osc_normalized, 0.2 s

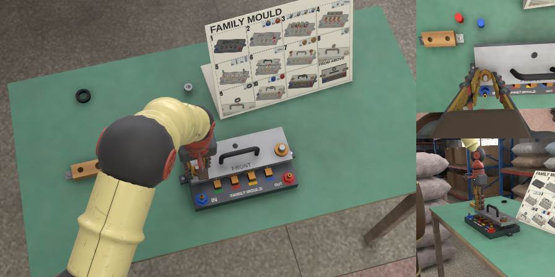R 340 -418 87, 1 -1 -100, -34 -94 0, 29. Base. Camera -99 -149 1433, 33 -23 -91, -56 -83 1

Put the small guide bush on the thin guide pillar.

[0.000, 0.000, 0.000, 0.000, 0.000, 0.000, 0.37, 0.000, 0.000, 0.000]
